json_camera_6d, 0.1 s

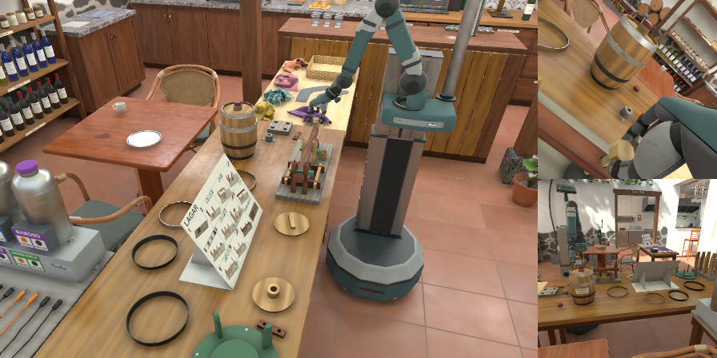R 233 -295 1935, 0 82 57, -95 -19 26, 14, tips 15 28 124, 16 69 126, 6 44 64. Base. Camera 1049, 0 -82 -57
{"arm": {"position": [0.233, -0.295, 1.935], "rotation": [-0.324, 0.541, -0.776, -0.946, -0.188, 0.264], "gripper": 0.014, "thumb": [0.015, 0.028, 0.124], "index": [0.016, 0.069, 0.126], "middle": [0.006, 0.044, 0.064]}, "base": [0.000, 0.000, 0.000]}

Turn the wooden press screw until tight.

{"arm": {"position": [0.233, -0.295, 1.935], "rotation": [-0.326, 0.542, -0.774, -0.945, -0.189, 0.265], "gripper": 0.016, "thumb": [0.015, 0.025, 0.124], "index": [0.015, 0.071, 0.126], "middle": [0.006, 0.044, 0.063]}, "base": [0.000, 0.000, 0.000]}
